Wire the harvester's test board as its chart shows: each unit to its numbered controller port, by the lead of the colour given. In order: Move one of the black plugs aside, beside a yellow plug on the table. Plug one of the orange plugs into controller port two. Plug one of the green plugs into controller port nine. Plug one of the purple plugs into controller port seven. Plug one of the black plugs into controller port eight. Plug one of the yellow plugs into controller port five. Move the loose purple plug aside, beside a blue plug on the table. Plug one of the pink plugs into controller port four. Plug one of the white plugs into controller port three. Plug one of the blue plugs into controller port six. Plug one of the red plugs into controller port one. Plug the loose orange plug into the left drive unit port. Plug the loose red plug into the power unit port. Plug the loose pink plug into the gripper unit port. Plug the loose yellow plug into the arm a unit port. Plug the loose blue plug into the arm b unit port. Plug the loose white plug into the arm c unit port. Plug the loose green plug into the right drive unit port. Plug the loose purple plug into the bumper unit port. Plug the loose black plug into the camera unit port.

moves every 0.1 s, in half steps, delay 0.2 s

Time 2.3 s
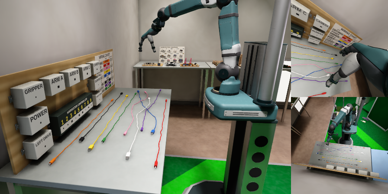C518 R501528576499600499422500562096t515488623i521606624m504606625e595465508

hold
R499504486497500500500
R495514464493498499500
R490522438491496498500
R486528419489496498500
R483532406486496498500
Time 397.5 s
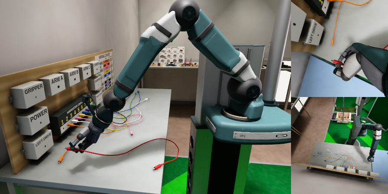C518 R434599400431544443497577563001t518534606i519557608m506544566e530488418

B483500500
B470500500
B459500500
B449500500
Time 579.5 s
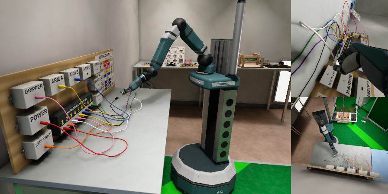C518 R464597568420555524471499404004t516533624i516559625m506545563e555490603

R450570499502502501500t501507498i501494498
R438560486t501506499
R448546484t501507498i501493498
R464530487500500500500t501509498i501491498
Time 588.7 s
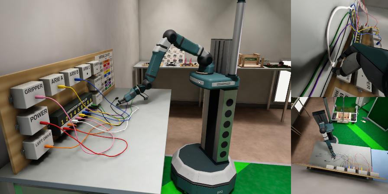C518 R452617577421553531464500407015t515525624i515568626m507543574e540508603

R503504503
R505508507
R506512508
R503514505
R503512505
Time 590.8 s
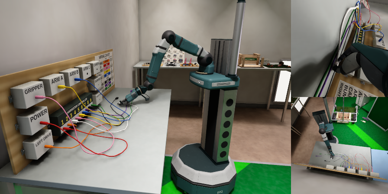C518 R454621586422553534460500408006t515531625i515561626m507543574e538509606

Rt501512496i502487495m500500497
Rt502517494i503483493
Rm500500497
Rm500500497
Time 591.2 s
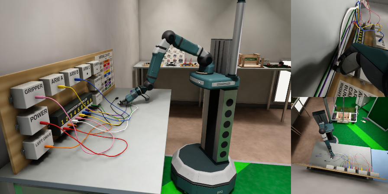C518 R454621586422553534460500408004t515532624i516559625m507543572e538509606

Rm500500497
Rm500500497
hold
Rm500500497
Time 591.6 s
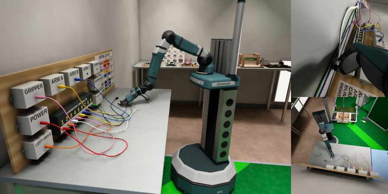C518 R454621586422553534460500408003t515533624i516559625m507544568e538509606

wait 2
R500492500t502517494i503483493m500500497
R500480500
R502462501
R501446498m500501499
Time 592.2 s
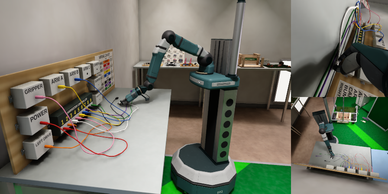C518 R454621586422553534460500408003t515533624i516559625m507544565e539509606

R503432479500496503500
R505428457502490507500
R507432437505486510500
R509438426505484510500
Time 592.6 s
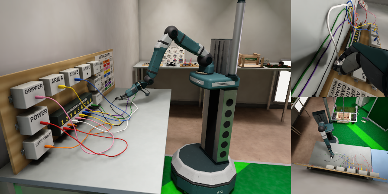C518 R454610584421552533461500408003t516533624i516559625m507544563e543501607

R506440420502484510500
R500438421502486510500
R483436425500488506500
R469436428502490501500
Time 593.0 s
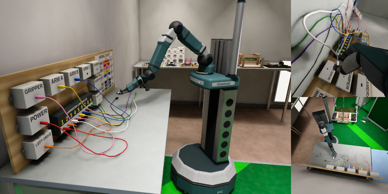C518 R455594567414545524473500404003t516533624i516559625m507545563e552493602

R462434430500492500500
R461434432500494500500
R461434432500494500500
R464440435500494500500
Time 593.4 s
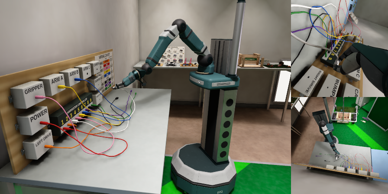C518 R449582553412543519479500402003t516533624i516559625m507545563e554492600

R471448445499494502500
R479460458
R488478477
hold
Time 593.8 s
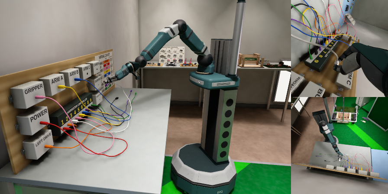C518 R441569540411543516483500401003t516533624i516559625m507545563e554493597

hold
hold
hold
hold
hold
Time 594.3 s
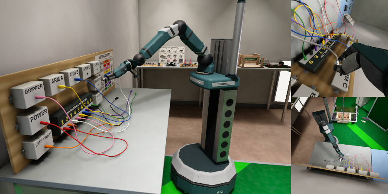C518 R440566537411543515484500401003t516533624i516559625m507545563e554494597

R483488498
R463476494500502497500
R447466491500504494500
R440464490
R443468493498504499500
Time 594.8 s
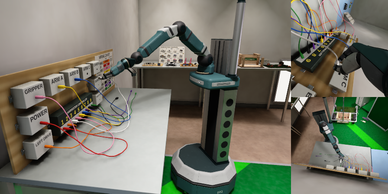C518 R434563536412544516482500402003t516533624i516559625m507545563e553495596

R453480496498504499500
R466488500
R477496502
R486500501
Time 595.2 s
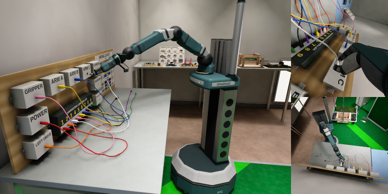C518 R423557535413546518480500402003t516533624i516559625m507545563e547503595

R490500502
R495498503500500500500
hold
R499500504
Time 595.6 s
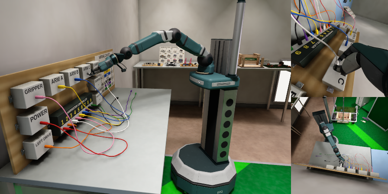C518 R420557536413546519479500402003t516533624i516559625m507545563e545506595

R500502506
R500500506500500500500
R499500504
hold
